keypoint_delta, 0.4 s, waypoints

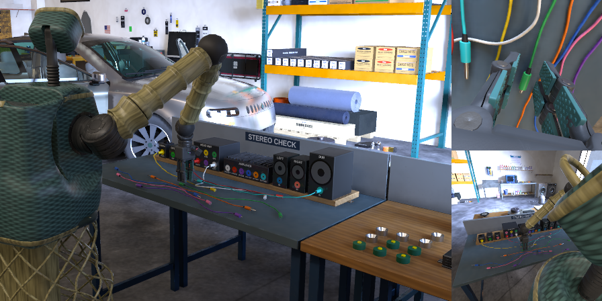R -176 667 2388, 0 100 0, -70 0 -72, 30. Camera 711, 0 22 98, 100 -1 0

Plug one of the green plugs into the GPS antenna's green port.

R499519497495501493506501508
